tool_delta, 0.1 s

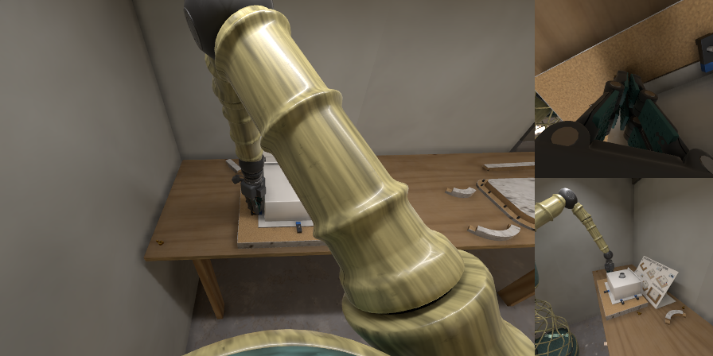R -51 688 609, 0 100 0, 63 0 78, 3. Base. Head -19 41. Camera 1610, 0 66 75, 100 0 0

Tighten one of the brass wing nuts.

R500500500500500500497 B500500500
